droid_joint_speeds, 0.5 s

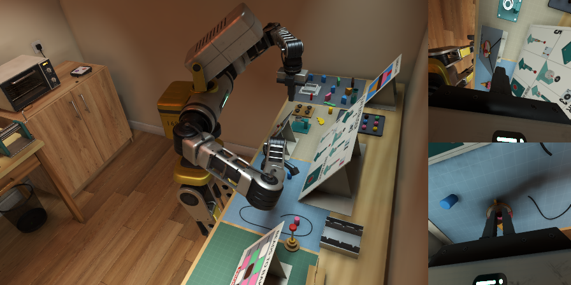R joints 81 30 -107 122 -103 74 105, 288 -73 40, -10 2 -99, -20 -98 0, 12. L joints 109 57 -88 126 -70 98 -31, 330 199 271, 0 0 -100, 98 -20 0, 0. Torso joints 467. Base. Camera 420 -918 982, -29 72 -64, 95 28 -12

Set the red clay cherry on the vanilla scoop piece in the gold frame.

[-0.02, -0.02, -0.01, -0.03, -0.02, -0.01, -0.02, 1.00, 0.00, 0.01, 0.00, 0.00, 0.00, 0.00, -0.01, 1.00, 0.000, 0.000, 0.000, 0.000]
